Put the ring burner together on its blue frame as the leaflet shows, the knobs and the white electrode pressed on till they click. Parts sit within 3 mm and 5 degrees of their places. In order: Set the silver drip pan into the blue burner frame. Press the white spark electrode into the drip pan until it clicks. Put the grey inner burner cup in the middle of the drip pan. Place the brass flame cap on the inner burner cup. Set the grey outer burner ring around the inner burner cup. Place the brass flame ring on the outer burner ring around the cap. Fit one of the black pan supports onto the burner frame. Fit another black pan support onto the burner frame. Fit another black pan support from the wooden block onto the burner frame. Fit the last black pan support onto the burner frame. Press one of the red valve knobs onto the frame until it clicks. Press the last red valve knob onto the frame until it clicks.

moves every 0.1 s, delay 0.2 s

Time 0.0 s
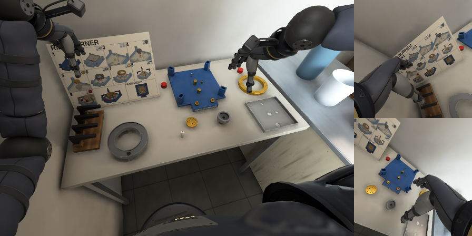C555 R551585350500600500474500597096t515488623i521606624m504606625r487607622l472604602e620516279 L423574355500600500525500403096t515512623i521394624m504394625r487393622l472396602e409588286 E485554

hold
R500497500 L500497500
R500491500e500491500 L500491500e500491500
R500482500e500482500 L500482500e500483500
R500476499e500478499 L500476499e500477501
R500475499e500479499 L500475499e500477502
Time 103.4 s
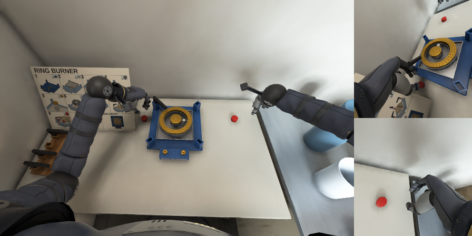C555 R592645365500600499553501585032t515523624i524570625m507571626r490540566l478539560e619575276 L459631351500600504434503425023t515472624i524435625m506435625r490460566l478461559e414621273 E506554

L460496451500493500500e475497445
L458497453499493501500e478494443
L456497455499493501500e483491443
L453498458499492501500e490490442
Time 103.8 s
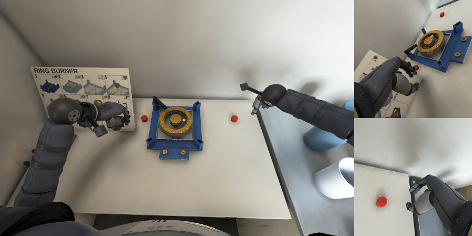C555 R592645365500600499553501585032t515523624i524570625m507571626r490540566l478539560e619575276 L442628329499600504442503419023t515472624i524435625m506435625r490460566l478461559e401622250 E506554

L451499461499492501500e497489443
L448500465500491501500
L446501469500490501500
L443502474499490501500
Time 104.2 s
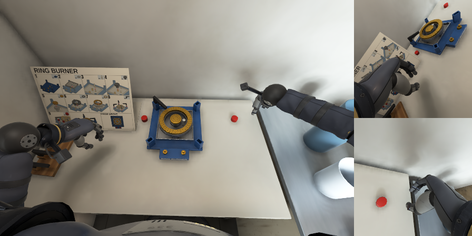C555 R592645365500600499553501585032t515523624i524570625m507571626r490540566l478539560e619575276 L421627311498600504452502412023t515472624i524435625m506435625r490460566l478461559e397618224 E506554

L440503480499490501500
L438505489499489501500e500495490
L438507497499489502500e495498502
L439509507500489502500
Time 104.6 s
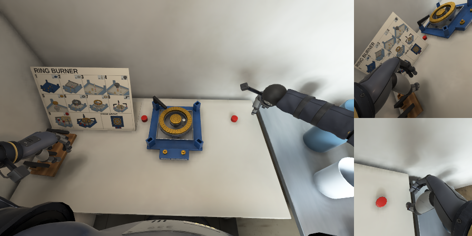C555 R592645365500600499553501585032t515523624i524570625m507571626r490540566l478539560e619575276 L395628301496600503466501406023t515472624i524435625m506435625r490460566l478461559e399613208 E506554

L442511516500489501500
L449514523500491501500
L458516526500493502500
L473516520500495502500
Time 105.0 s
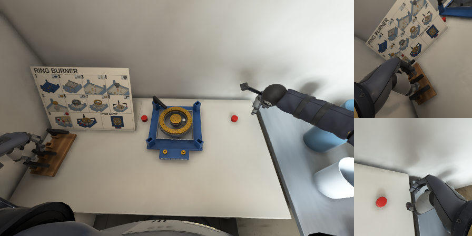C555 R592645365500600499553501585032t515523624i524570625m507571626r490540566l478539560e619575276 L369632305495600502482501402023t515472624i524435625m506435625r490460566l478461559e395611212 E506554

L486515513500497501500
L495509506
hold
L501500500
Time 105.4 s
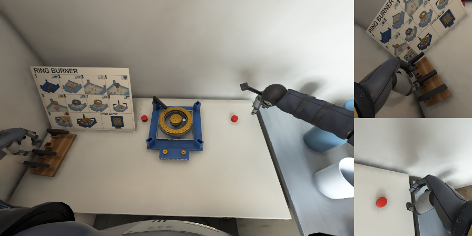C555 R592645365500600499553501585032t515523624i524570625m507571626r490540566l478539560e619575276 L359639313494600501488500401023t515472624i524435625m506435625r490460566l478461559e390611220 E506554

hold
hold
L500507500t500499500
L501514500t501493498i500504499m500503499r500500499l500500499
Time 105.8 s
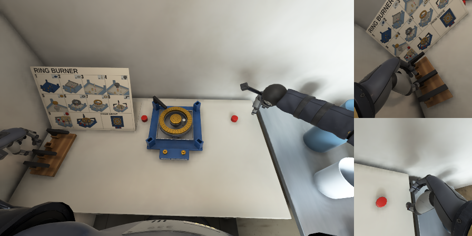C555 R592645365500600499553501585032t515523624i524570625m507571626r490540566l478539560e619575276 L359639313494600501489500401023t515472624i524435625m506435625r490460566l478461559e390611221 E506554

L501518500500499501500t500499500i500501500m499500500r500499500l501500500
L501519500t501491498i499505499m500504499r500500499l501500499
L500516500t501484495i499507498m500508497r500500497l501500497
L500510500t500502500i500499500m500499500r500500501l500500501
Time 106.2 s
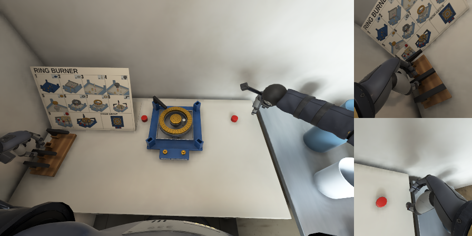C555 R592645365500600499553501585032t515523624i524570625m507571626r490540566l478539560e619575276 L359646313493600501489500401017t515469624i524437625m506436625r490460565l479461559e392613220 E506554

L500505500t499508502i501497501m500497501l500500501
Lt499509502i501496501m500496502r500500502
Lm500499501
Lt500501500i500499500
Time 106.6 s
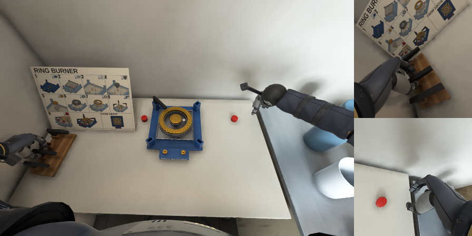C555 R592645365500600499553501585032t515523624i524570625m507571626r490540566l478539560e619575276 L359650313493600501489500401017t515469624i524437625m506436625r490460566l479461559e393614220 E506554

Lt500495500i500504500m500504500
Li500505500m500505500
Lm500505500
Lt500496500i500505500m500505500
Lt500496500i500505500m500505500
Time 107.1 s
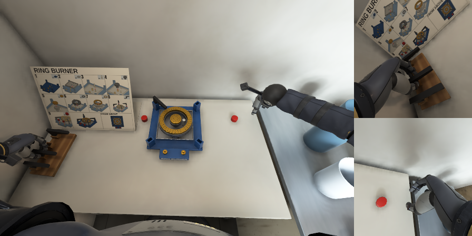C555 R592645365500600499553501585032t515523624i524570625m507571626r490540566l478539560e619575276 L359650313493600501489500401015t515468624i524438625m506438625r490460566l479461559e393614220 E506554

Lt500501500i500505500m500501500
Lt501495498i499502499m500503498
Lt502484494i498507497m499508496r500500498l500500498
Lt503474490i497511495m499512494r500500497
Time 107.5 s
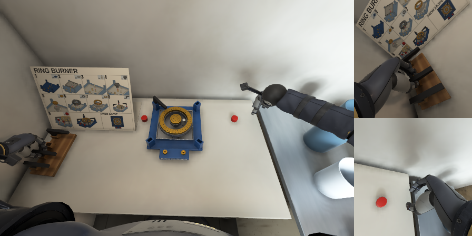C555 R592645365500600499553501585032t515523624i524570625m507571626r490540566l478539560e619575276 L359649313493600501489500401010t515467625i525443626m506442626r490460566l479461559e393614220 E506554

Lt503473488i497513494m499513493l501500497
L500498500r500500497
L500490500t503474489r500500497l501499497
L501481500i498513495
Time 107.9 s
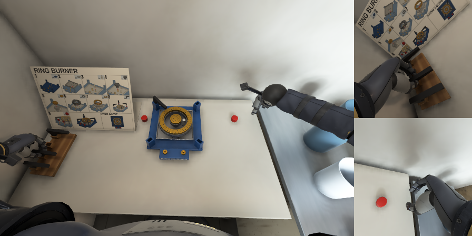C555 R592645365500600499553501585032t515523624i524570625m507571626r490540566l478539560e619575276 L359650313493600501489500401007t515464624i523443625m506443625r490460563l479461557e394614220 E506554

L504476500r500500497l500500498
L509474501500498500500l500500498
L522476504500495500500r500499497l500500498
L536480506499492499500
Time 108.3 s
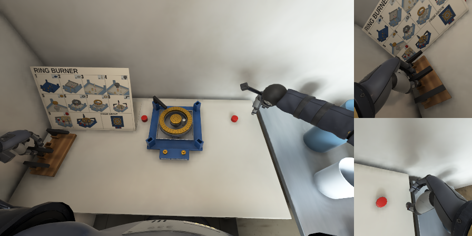C555 R592645365500600499553501585032t515523624i524570625m507571626r490540566l478539560e619575276 L360642313493600501490500401007t515464624i523443625m506443625r490460560l479460554e392612220 E506554

L548485508499490499500e514512504
L555488510500488500500r499499499l500499499
L558490510500488499500
L558492510500488499500
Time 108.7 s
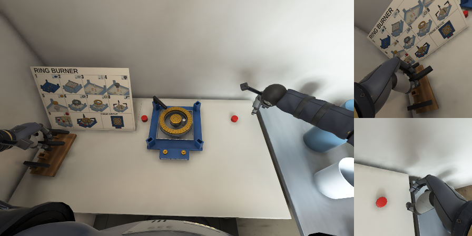C555 R592645365500600499553501585032t515523624i524570625m507571626r490540566l478539560e619575276 L378634316493600499503499400007t515464624i523443625m506443625r491459558l479460552e395615221 E506554

L558494510500487499500r500499499l500499499
L558495510500487499500e525519526
L558496509500488499500e529519529
L558497509500488499500
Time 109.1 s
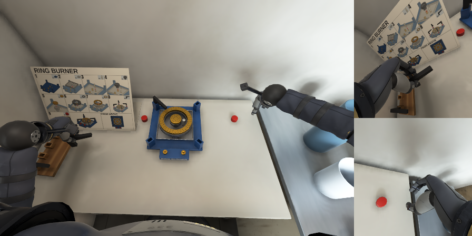C555 R592645365500600499553501585032t515523624i524570625m507571626r490540566l478539560e619575276 L404631320494600498522500403007t515464624i523443625m506443625r490458557l478459551e403622227 E506554

L558498510500487499500
L558499510500487499500
L558500510500488500500
L558501510500488500500
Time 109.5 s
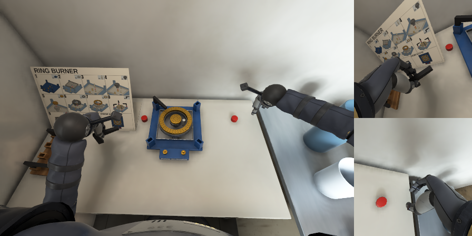C555 R592645365500600499553501585032t515523624i524570625m507571626r490540566l478539560e619575276 L430630324496600498541499409007t515464624i523443625m506443625r490458556l478458551e417629241 E506554

L558501509501488499500
L557503509501488499500
L551505508500489500500
L543505507500491500500
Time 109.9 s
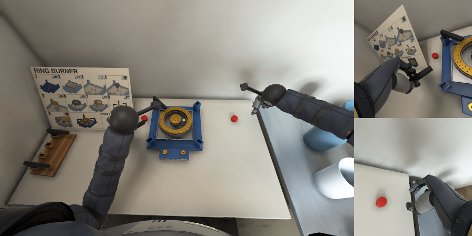C555 R592645365500600499553501585032t515523624i524570625m507571626r490540566l478539560e619575276 L455631328498600498558500418007t515464624i523443625m506443625r490458556l478458551e437632254 E506554

L530506505500494499500
L518507503500496499500
L507505501
L501501500
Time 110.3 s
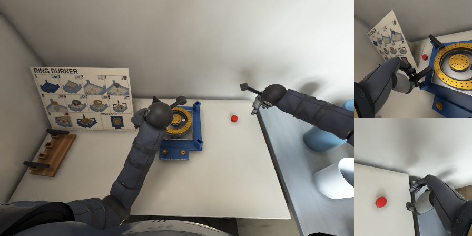C555 R592646365500600499553501585032t515523624i524570625m507571626r490540566l478539560e619575276 L472633331498600498567500426007t515464624i523443625m506443625r490458556l478458551e453631259 E506554

hold
hold
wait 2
Lt502475489r500499499
hold
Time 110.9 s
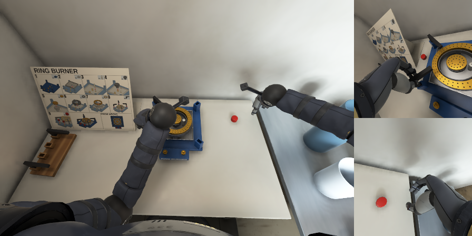C555 R592645365500600499553501585032t515523624i524570625m507571626r490540566l478539560e619575276 L473634331498600498568499427007t515464624i523443625m506443625r490458556l478458551e454631258 E506554

hold
L500503499501500501500e493501501
L500507499502500502500e488502500
L500508500e489501500
L500507500e491501501
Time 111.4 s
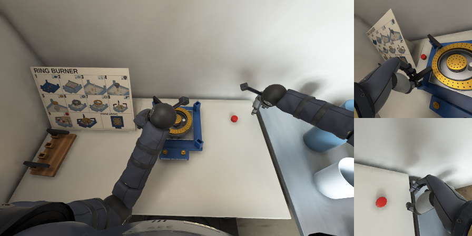C555 R592645365500600499553501585032t515523624i524570625m507571626r490540566l478539560e619575276 L473635331498600498568500427006t515464624i523443625m506443625r490457556l478458551e453631259 E506554

L499509500
L500512500
L500512500
L500510499
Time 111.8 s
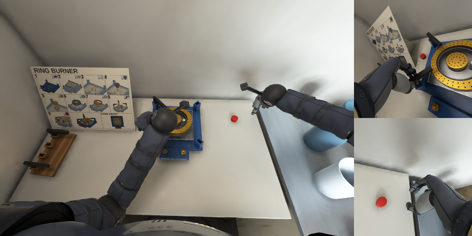C555 R592645365500600499553501585032t515523624i524570625m507571626r490540566l478539560e619575276 L473639332496600499568502427006t515464624i523443625m506443625r490457556l478458551e449632258 E506554

L500506499
hold
hold
L500499500
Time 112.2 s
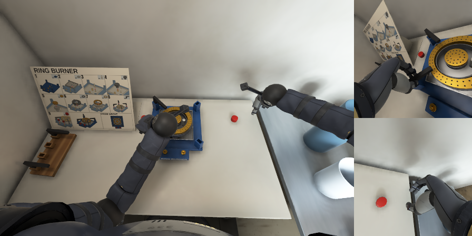C555 R592645365500600499553501585032t515523624i524570625m507571626r490540566l478539560e619575276 L473643331497600499568502427006t515464624i523443625m506443625r490457556l478458551e448632256 E506554

Lt501481493i498510496m500510496
L500500500t500493498i500503499m500503499
Lt500501500i500499500m500499500
Lt500502500i500498500m499498500
